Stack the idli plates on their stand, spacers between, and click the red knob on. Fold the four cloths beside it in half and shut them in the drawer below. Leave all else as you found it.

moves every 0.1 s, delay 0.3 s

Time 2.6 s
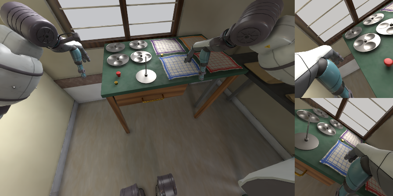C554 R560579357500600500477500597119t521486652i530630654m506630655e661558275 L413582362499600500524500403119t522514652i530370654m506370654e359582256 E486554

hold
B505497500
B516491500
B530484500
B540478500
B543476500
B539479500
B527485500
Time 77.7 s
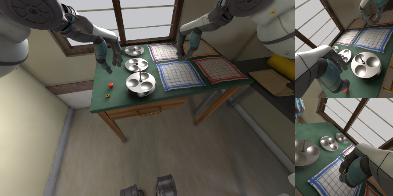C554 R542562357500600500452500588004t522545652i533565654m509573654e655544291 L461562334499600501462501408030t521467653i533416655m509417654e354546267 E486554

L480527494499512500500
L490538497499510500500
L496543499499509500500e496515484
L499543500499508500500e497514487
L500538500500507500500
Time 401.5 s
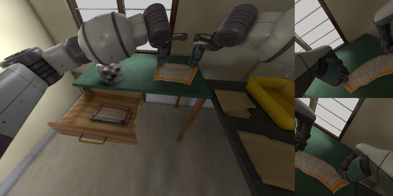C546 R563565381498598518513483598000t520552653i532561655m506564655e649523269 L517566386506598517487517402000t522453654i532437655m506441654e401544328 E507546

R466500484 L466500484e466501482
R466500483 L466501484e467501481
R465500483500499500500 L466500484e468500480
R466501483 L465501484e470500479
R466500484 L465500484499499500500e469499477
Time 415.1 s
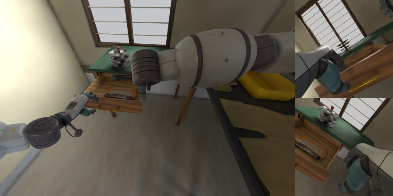C546 R499588347501600507512493599055t521520653i530596654m506596654e609521307 L420612343507579561491561422042t521473653i530411655m506411655e326536233 E507546

R531492506e528494478 L506519495516499499500
R532492505 L506519495516499499500
R531492505 L506519495516500498500e510534518
R531490506 L506518496516500498500
R531492506 L506518497516499498500
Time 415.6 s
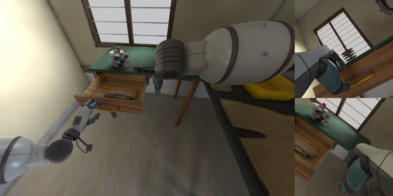C546 R516583350501600507511493599055t521520653i530596654m506596654e625519296 L423620340510557581493582443042t521473653i530411655m506411655e328550241 E507546

R532493506 L505518499515499499500
R531492506 L506516508513500499500
R530492506 L508515516512501499500
R528493505e516498479 L507512521509501499500
R523494504e514498482 L505508522507501499500
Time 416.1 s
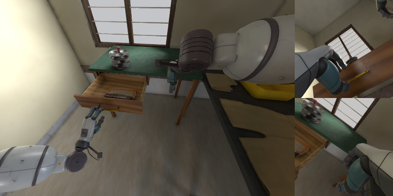C546 R533579353501600507511493599055t521520653i530596654m506596654e638519283 L426628339511531594496595469042t521473653i530411655m506411655e334569249 E507546

R517495503e510500487 L504505517505500499500
R511497502e506501492 L503504511503500500500
R506499501e502498496 L501502505501500500500
Re500498499 L500500502
hold
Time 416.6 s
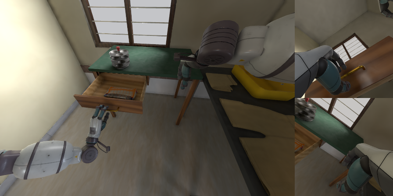C546 R546575355501600507511493599055t521520653i530596654m506596654e646519273 L429633348514515598498599485042t521473653i530411655m506411655e341581256 E507546

hold
L500500503
L500500506
L501500507
L501500508
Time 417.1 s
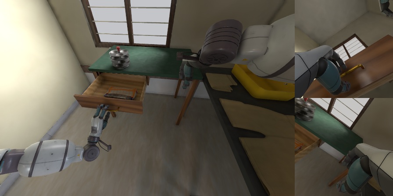C546 R547575356501600507511493599055t521520653i530596654m506596654e647519272 L430634350514514598498599486042t521473653i530411655m506411655e342582257 E507546

L502500508
L502500508
L501500509
R500500501 L501500513i500499500
L502501518
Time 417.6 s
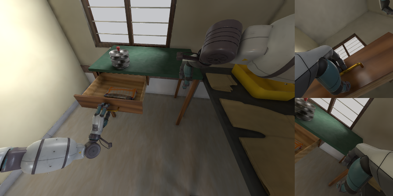C546 R547575356501600507511493599055t521520653i530596654m506596654e647519272 L430634354514514598498599486042t521473653i530411655m506411655e343583258 E507546

L503501521i500497501
L503501523e506502511
L504501525i499496501e506501512
L504501529m500499500
R500501501 L504500531
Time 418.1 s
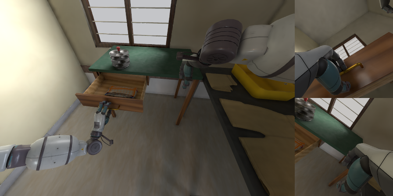C546 R547575356501600507511493599055t521520653i530596654m506596654e647519272 L431633359514512598498599488041t521474653i530413654m506411654e344585261 E507546

L504500531i500495501
L504500531m501499501
L504500531i501494502
L504500531e510503515
L504500531e510502516
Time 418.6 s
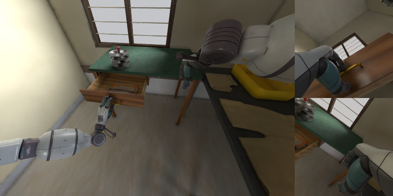C546 R547575356501600507511493599055t521520653i530596654m506596654e647519272 L433634371514513598498599488041t521474653i529413654m506411654e348587266 E507546

L504499531i501494501m500499500
L505500531i501493501
L505499531m499499500
L505500531i500492501
L505499531
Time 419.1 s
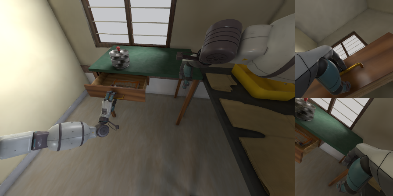C546 R547575356501600507511493599055t521520653i530596654m506596654e647519272 L435634384514513598498599488041t521474653i530412655m506411655e353589272 E507546

L505499531e512502516
L505499531i501492501e513501517
L505499531
L505499531i501491501
L505499531
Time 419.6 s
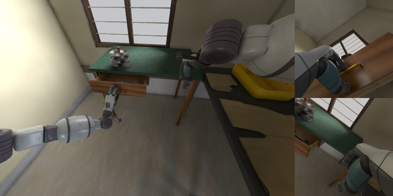C546 R547575356501600507511493599055t521520653i530596654m506596654e647519272 L437634398514513598498599487042t521474653i529412654m506410654e358592279 E507546

L505499531
L505499529i501491502m500500501
L504498526i501491502
L504498523e512499513
L504499521i501490501
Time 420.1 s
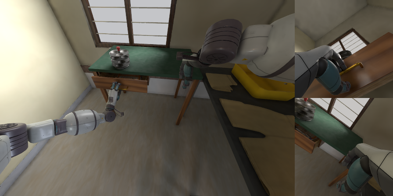C546 R547575356501600507511493599055t521520653i530596654m506596654e647519272 L438634411514513598498599487042t521474653i530412654m506410654e365594285 E507546

L504499518
L503499516
L502498513
L502499510m501500499
L502499507i500490501
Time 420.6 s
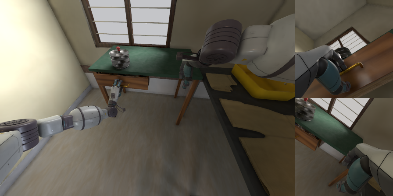C546 R547575356501600507511493599055t521520653i530596654m506596654e647519272 L440634421514513598498599487042t521474653i530411655m506410655e371595291 E507546

Li500490502
hold
Lm499500500
Li500490501
L501498506
L501498508
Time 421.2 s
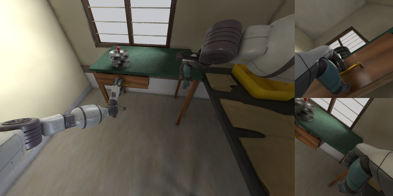C546 R547575356501600507511493599055t521520653i530596654m506596654e647519272 L440634423514513598498599487042t521474653i530411655m506411654e372595292 E507546

L501499510
L502499510
L502499510
L501498510
L501498510
L502498510
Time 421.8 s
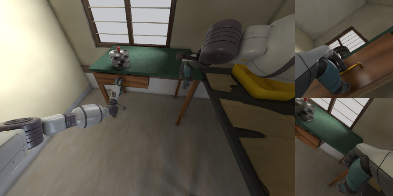C546 R547575356501600507511493599055t521520653i530596654m506596654e647519272 L440634425514513598498599487042t521474653i530411655m506411654e373596292 E507546

L502498510
L502498510
L501498510
L501498510
L501498510i501490501
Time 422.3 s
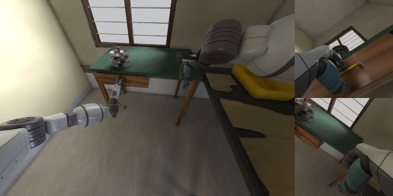C546 R547575356501600507511493599055t521520653i530596654m506596654e647519272 L441634427514513598498599487042t521474653i530411655m506411654e375596294 E507546

L502498510
L502498511
L502498511
L502498510
L502499511
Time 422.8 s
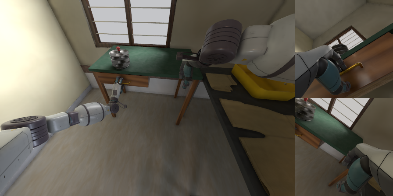C546 R547575356501600507511493599055t521520653i530596654m506596654e647519272 L441634430514513598498599487042t521474653i530411655m506411654e377596295 E507546

L502499512
L500501501499500500500
L500501500m500500501
L501500502i500492501
Li500497500
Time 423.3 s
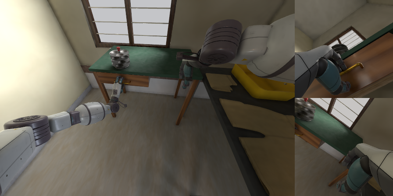C546 R547575356501600507511493599055t521520653i530596654m506596654e647519273 L441634431515512598498599488041t521474653i530412654m506411654e378597296 E507546

Li500498500
Li500498500
Rt500498500i500502500m500502500 L501499502498499500500t500503500i500495500m500496499
Rt500494500i500505500m500505500 L500499497t500507500i500491500m500493500
Rt500491500i500508500m500508500 L499499490t500510500i500487500m500490500
